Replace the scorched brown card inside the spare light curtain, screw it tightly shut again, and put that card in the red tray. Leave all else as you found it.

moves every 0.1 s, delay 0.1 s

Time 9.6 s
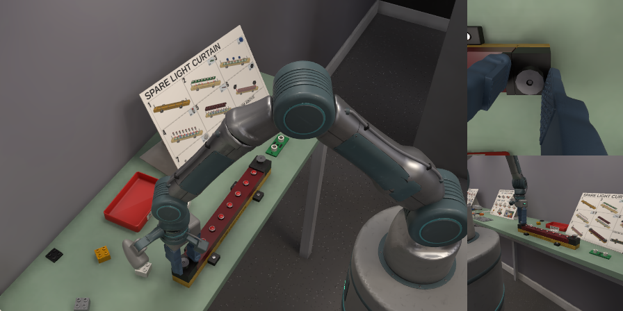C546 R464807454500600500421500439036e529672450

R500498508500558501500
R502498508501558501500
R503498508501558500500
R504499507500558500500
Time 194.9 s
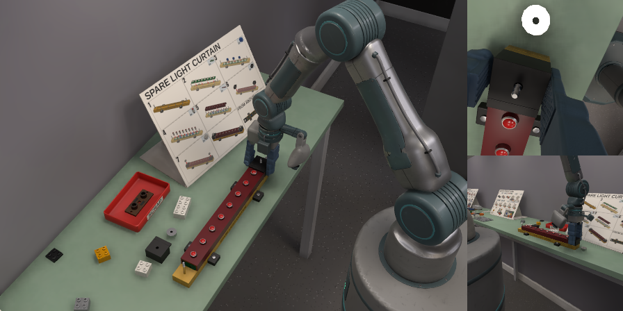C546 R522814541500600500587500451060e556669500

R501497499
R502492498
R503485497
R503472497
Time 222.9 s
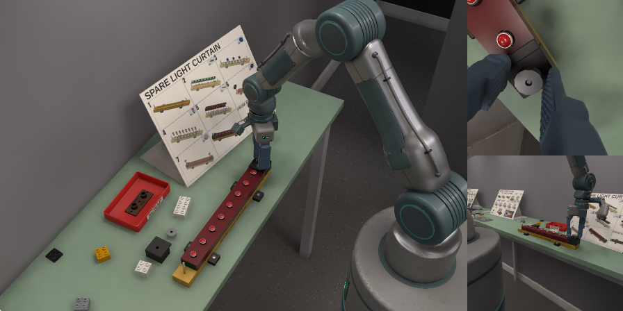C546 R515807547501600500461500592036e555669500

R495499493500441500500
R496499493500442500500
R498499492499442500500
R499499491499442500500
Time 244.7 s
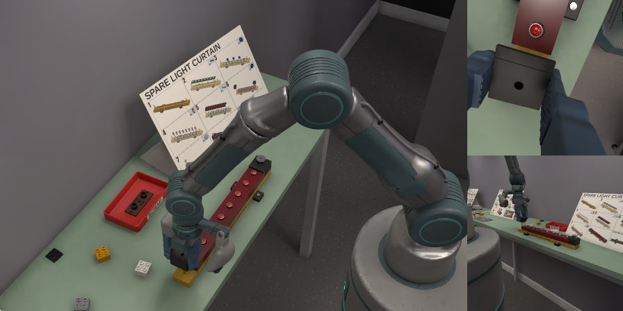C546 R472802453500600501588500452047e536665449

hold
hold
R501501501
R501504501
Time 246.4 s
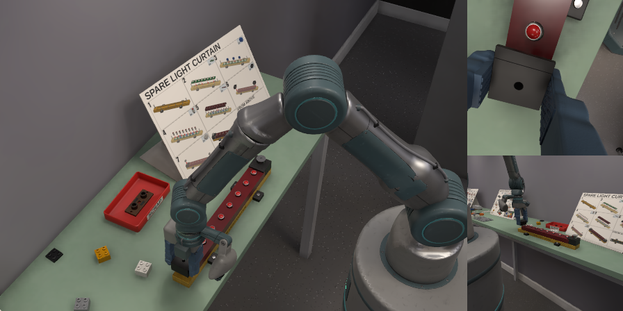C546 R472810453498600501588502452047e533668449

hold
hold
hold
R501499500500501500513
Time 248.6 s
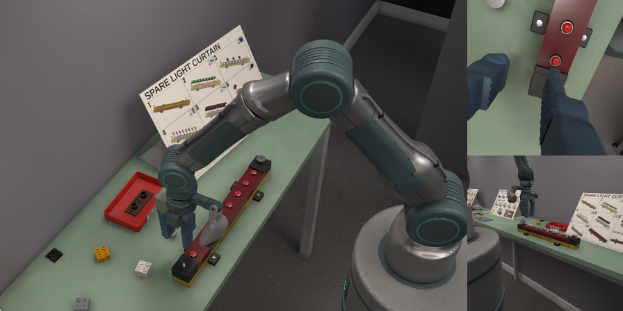C546 R467799469501600499588499452037e534668459

R488527538
R489525535
R492521526
R495516517
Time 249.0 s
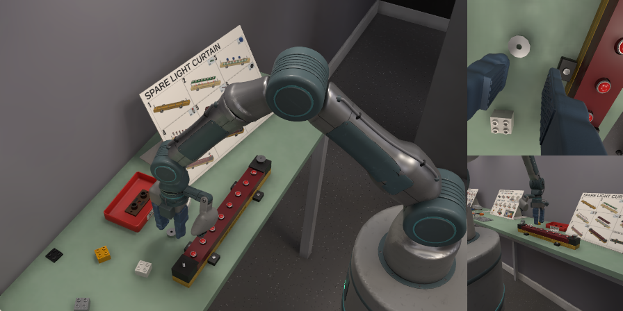C546 R462809482500600499588499452037e528676465

R498508508
hold
hold
hold
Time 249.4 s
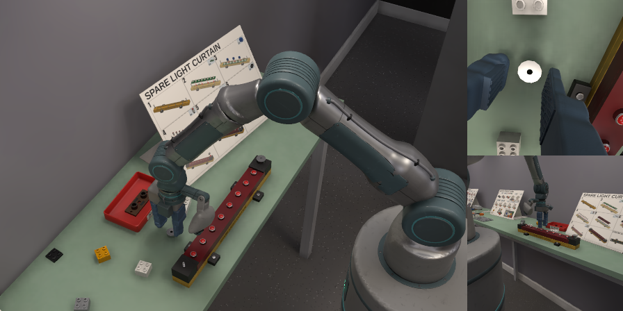C546 R461814487500600500588500452037e525680468

hold
hold
R501499499
hold
hold
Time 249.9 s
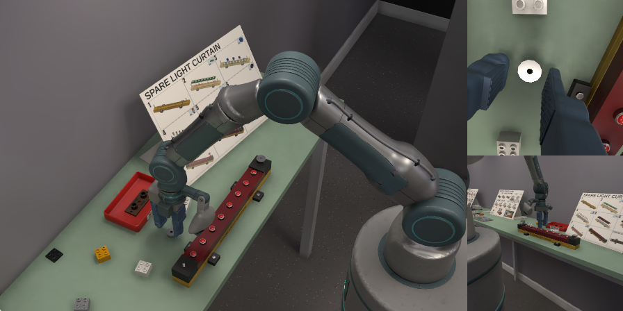C546 R461814487500600500587500452037e525680468

hold
R500507501
R499515502
R498517502
R497511502
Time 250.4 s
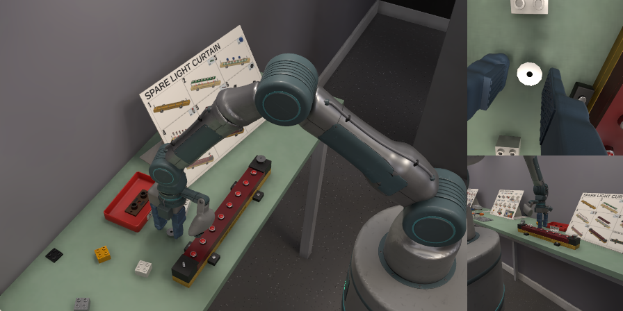C546 R460818487500600500587500452037e522683469

R499504501
hold
R501499500
R501499500500500500463
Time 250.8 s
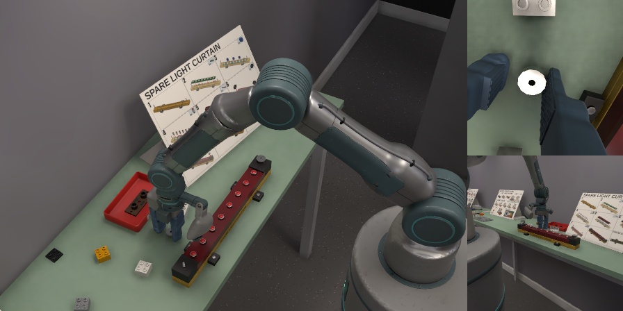C546 R459820487500600500587500452037e522684469

hold
hold
hold
R501497500
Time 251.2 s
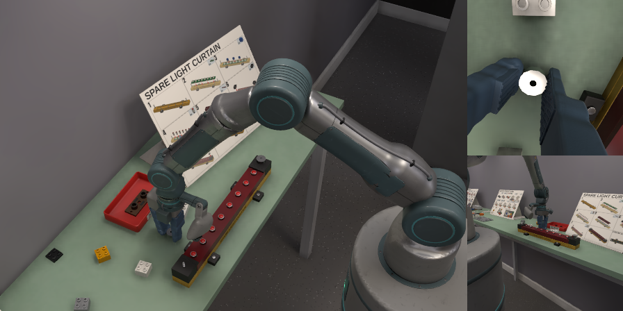C546 R459820487500600500587500452024e522685469

R501491500
R501485500
R501483500
R501485500
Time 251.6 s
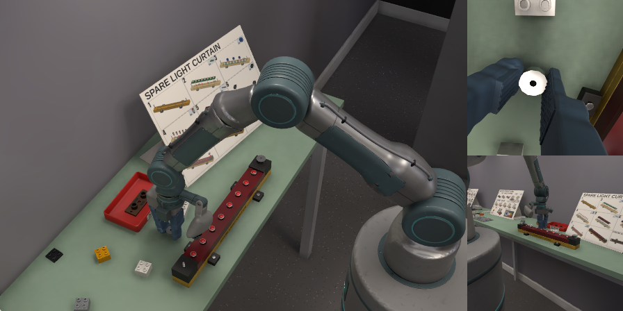C546 R459817487500600500587500452024e523682469

R501490500
hold
hold
hold
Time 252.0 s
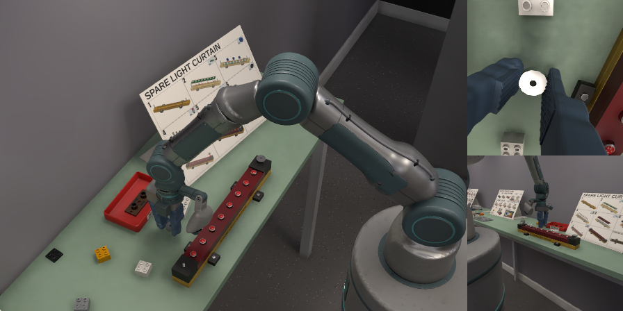C546 R459814487500600500588500452024e524681468

R504492493500498500500
R507486483500495500500
R511482471500491500500
R514483462500489500500
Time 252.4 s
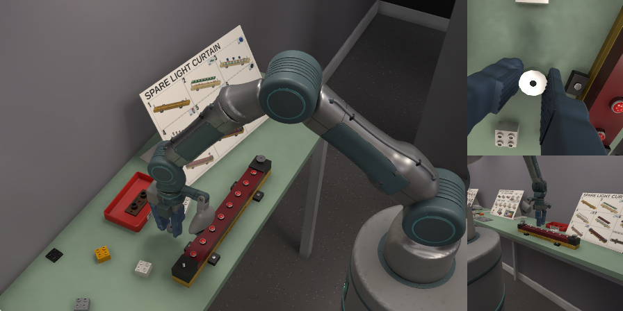C546 R461811483500600500590500456024e526678466

R514483458500487500500
R515483458500487500500
R515483460500487499500
R514485463499489499500
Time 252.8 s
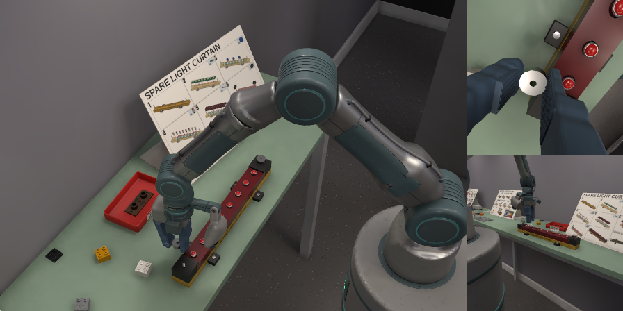C546 R467803464500600501597501475024e533668455

R510493473499492500500
R506501483499495500500
R504503493
hold
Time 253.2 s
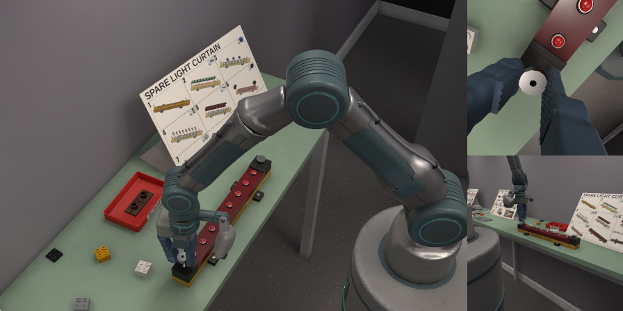C546 R470802455500600500599500483024e535667451

hold
hold
R501501500
R501504500
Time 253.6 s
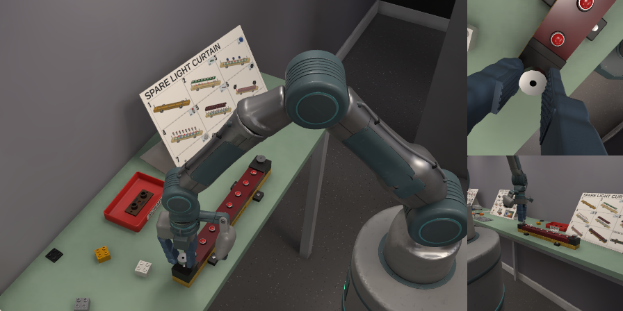C546 R470802455500600500599500483024e535667451

R501505501
R501505501
R501506500
R501506500
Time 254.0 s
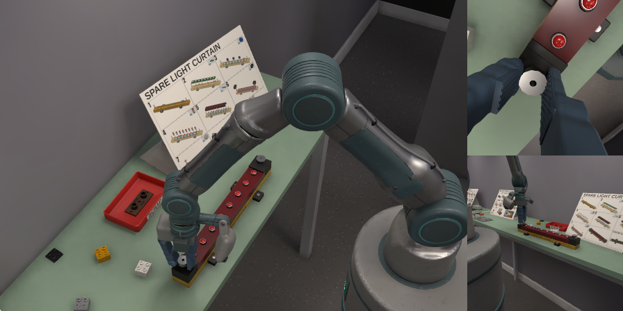C546 R470805455500600500599500483024e533668451

hold
R501500500500499501500
hold
hold
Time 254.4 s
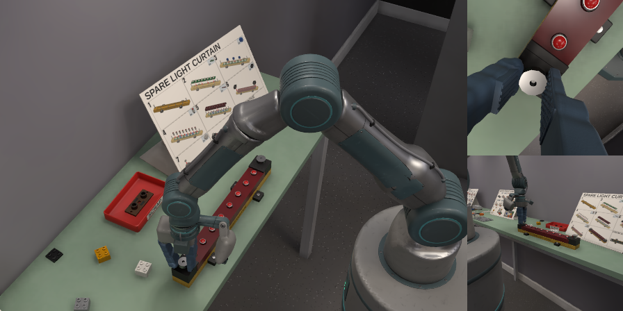C546 R470806455500600500599500484024e532669451

R500500498500524501500
R499500496500547501500
R498500495500558501500
R497500496500558501500
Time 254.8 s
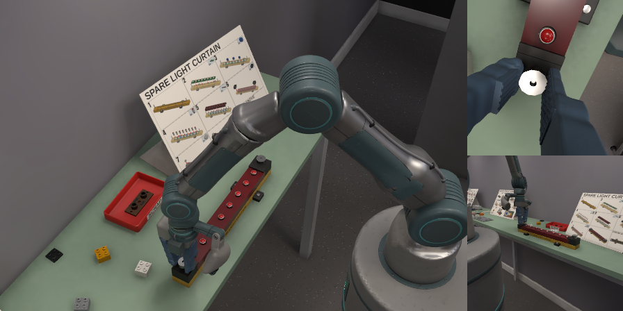C546 R470806454501600500583500445024e532669450

R496500497500559501500
R496500498501559501500
R496500499501559501500
R496500500501559501500
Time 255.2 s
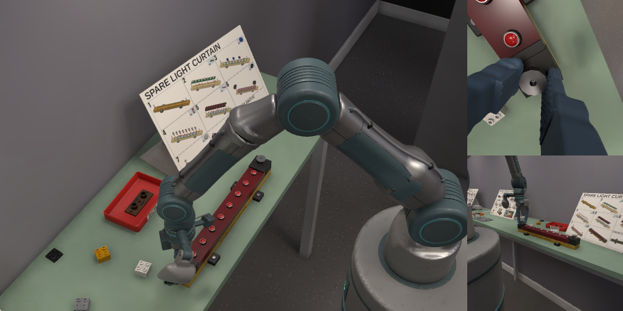C546 R467806453501600500504500400024e531670450

R496499501501559501500
R496499502501559501500
R497499503501559501500
R498499504501559501500
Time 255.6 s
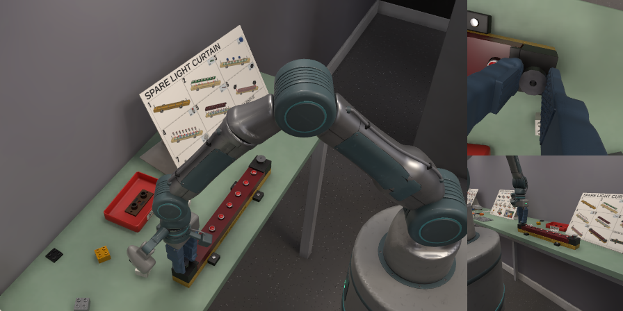C546 R465807454501600499436500423024e530671450

R499499505501559501500
R500499505501560500500
R501499505501560500500
R502499505501559500500
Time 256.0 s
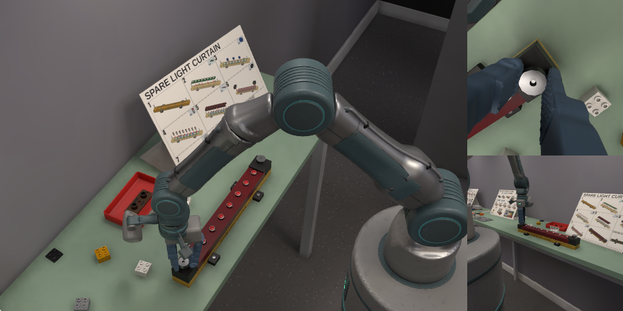C546 R464807456500600499400500498024e530671451

R503499504501559500500
R504499504501559500500
R505499503501559500500
R505499502500556500500
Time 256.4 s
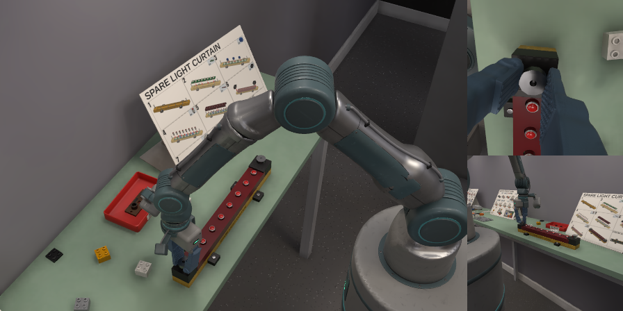C546 R465807458500600500431500573024e530671452

R504499501500536500500
R502499500500514500500
hold
R500499499500501500500
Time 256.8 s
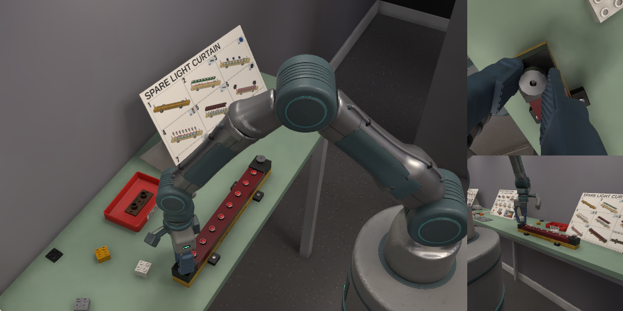C546 R466807459500600500467500594024e531671453

hold
hold
R500499499500500500512
hold
hold
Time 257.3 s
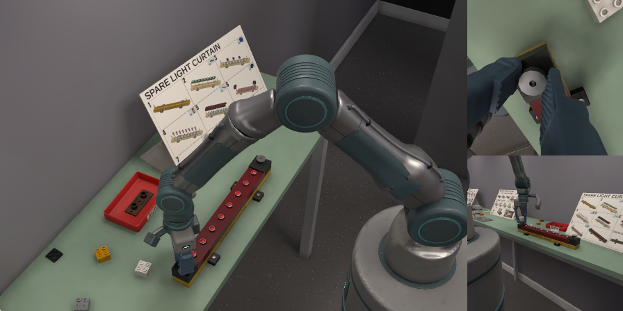C546 R466807459500600500467500595033e531671453

R502499499
hold
R502499501
R501500503500497500500
R498500502500477500500
R496499499500455500500
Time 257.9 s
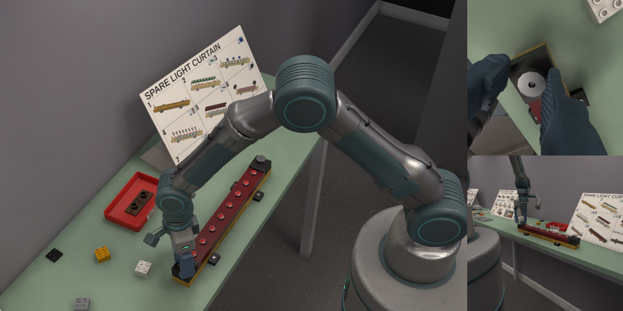C546 R466807459500600500466500594036e530671453

R495499495500444500500
R497499494500442500500
R498499493500441500500
R499498493500441500500
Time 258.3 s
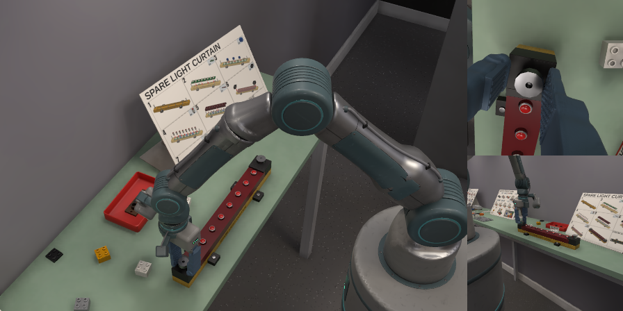C546 R464807458500600500412500548036e529672452

R501498493500442500500
R503498493500442500500
R504499493499442500500
R505499494499441500500
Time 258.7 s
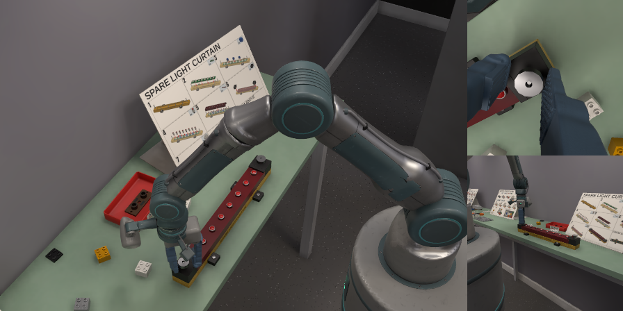C546 R464807455500600501406500466036e529672450

R507499495500441500500
R509498496500442500500
R509498498500442499500
R509499500500442499500
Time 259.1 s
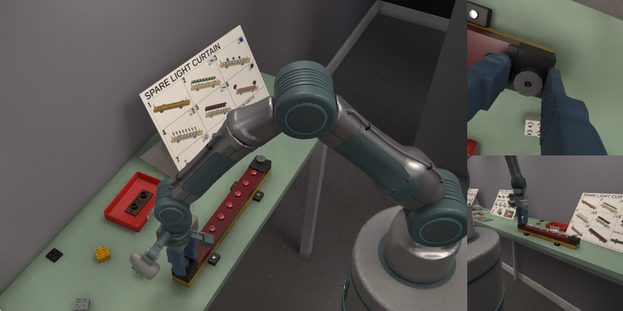C546 R466807452500600500473500404036e531670449

R509499501500442499500
R509499502499442500500
R508498504499441500500
R507499506500441499500
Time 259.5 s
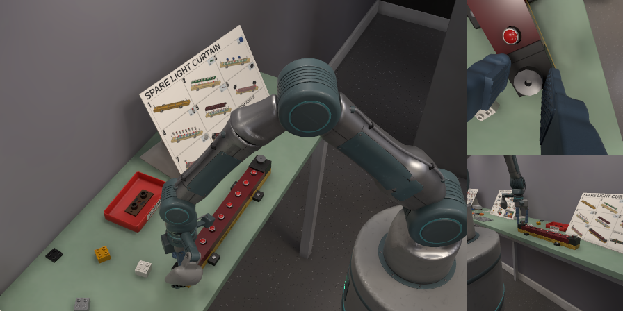C546 R469807452499600500554500416036e532669450

R506499507500442499500
R505499508500442500500
R503498509500442500500
R501498508500441500500
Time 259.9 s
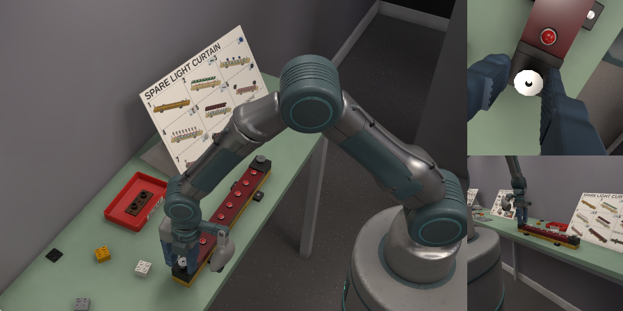C546 R471807455500600500597500474036e532669451

R499499508500441500500
R498499507500442500500
R497499507501442500500
R496498505501446500500
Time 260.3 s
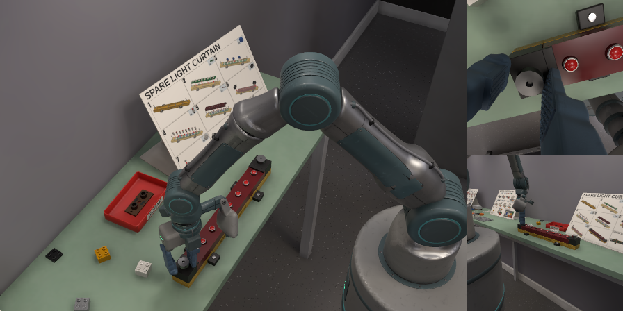C546 R470807458500600499583500556036e532669453

R497499502500465500500
R498499499500486500464
hold
R501498499
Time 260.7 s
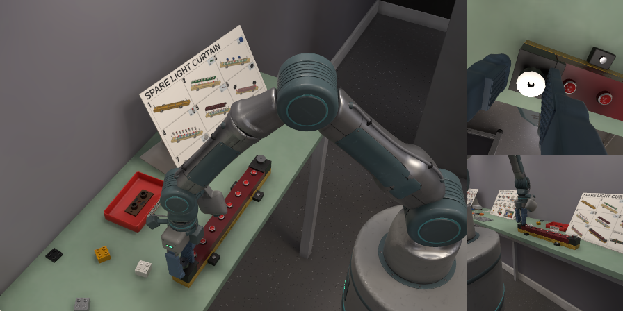C546 R469807459500600500544500590036e531670453

hold
hold
hold
hold
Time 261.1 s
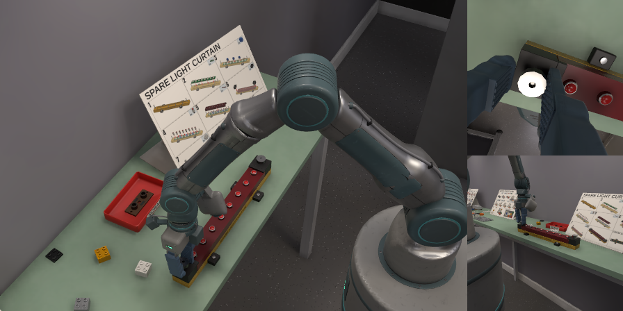C546 R469807459500600500544500590024e531670453

hold
R501498500500504500500
R503498498500524500500
R505499497499545501500
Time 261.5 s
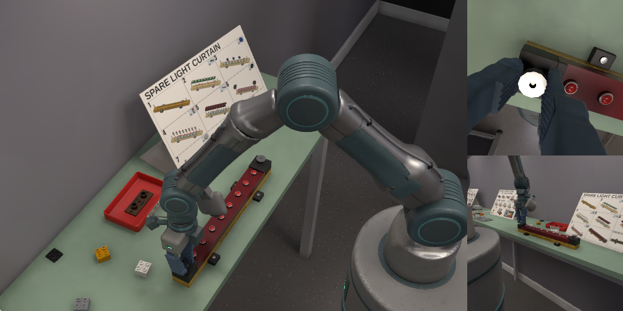C546 R469807459500600501546499589024e531670452

R505499495499556501500
R504499495500558501500
R503498494500558500500
R502498494499559500500
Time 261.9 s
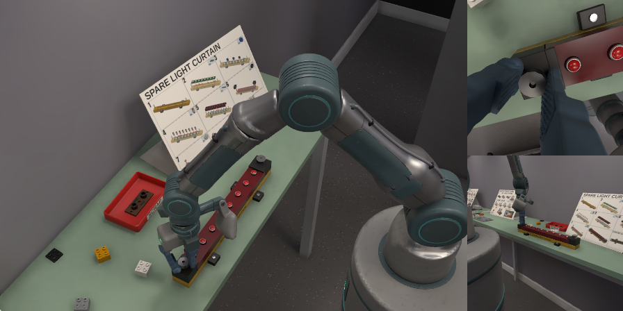C546 R470807457500600501593500536024e532669452

R500498494499559501500
R499499494500558501500
R498499495500558501500
R497499496500558501500
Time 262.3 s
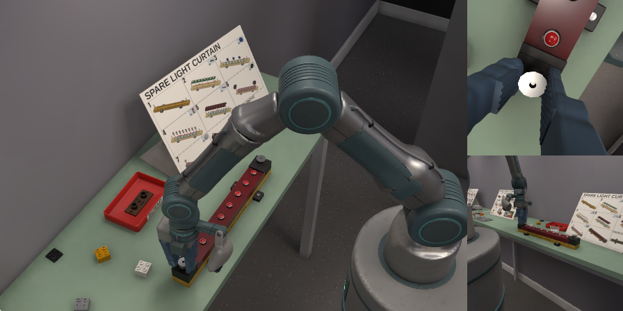C546 R470807455501600501589500454024e532669450

R496498497500559502500
R496498498500559502500
R495498499500558502500
R495498500500558501500
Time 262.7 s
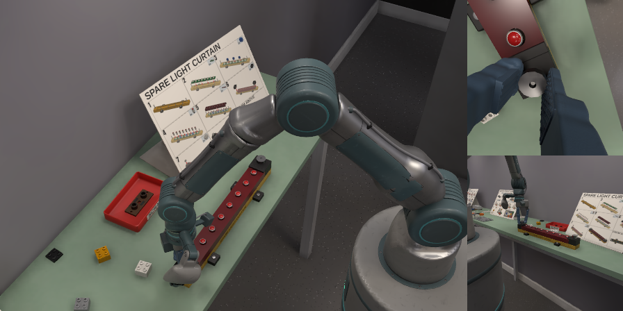C546 R468807453501600500514500401024e530670450

R495498501501558501500
R496498503501559501500
R496498504501559501500
R497498505501558501500
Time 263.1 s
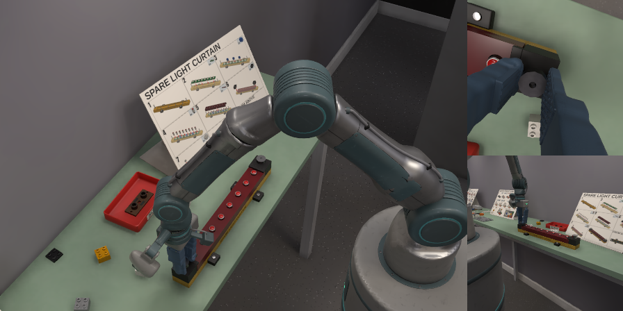C546 R465807454501600500444500417024e530671450

R498498505501558501500
R500498506501559501500
R501498506501559501500
R502498506501558500500
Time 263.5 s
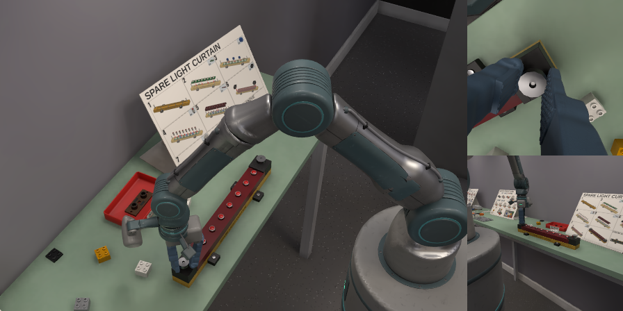C546 R464807456500600499400500498024e529672452

R503498505501558500500
R504498505501558500500
R505498504501559500500
R506498503501555500500
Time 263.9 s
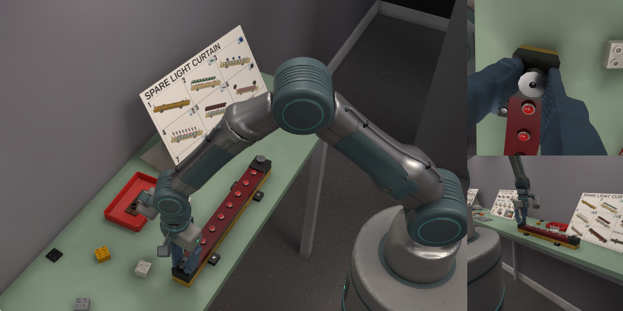C546 R465807458500600499432500573024e530671453

R504498501501535500500
hold
R501498500501502500500
hold
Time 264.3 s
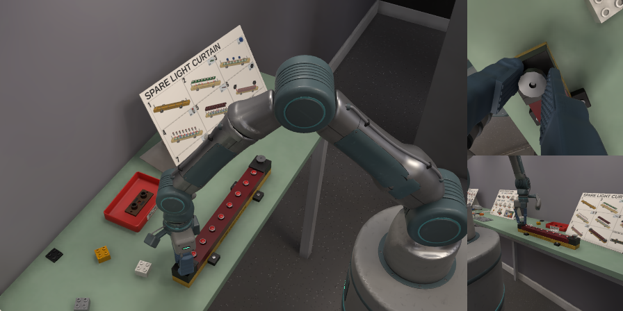C546 R466807459500600500468500595024e530671453

hold
R501498500500500500512
hold
hold
